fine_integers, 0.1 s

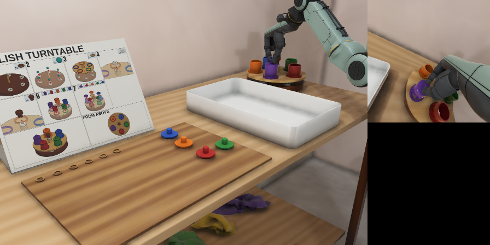R 644 -185 938, 4 0 -100, 94 -34 3, 1, tips 20 43 149, 21 72 150, 8 54 77, -13 51 68. Base. Camera -123 1044 1245, 67 -64 -38, -69 -72 -1
64435,-18495,93833,25587,17865,446,91,2000,4274,14873,2120,7154,15031,819,5394,7690,-1343,5132,6791,0,0,0

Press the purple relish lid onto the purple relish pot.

64427,-18496,93462,25586,17864,439,0,2130,5516,14501,2332,5824,14613,814,5361,7751,-1341,5136,6783,-4,-1,-1
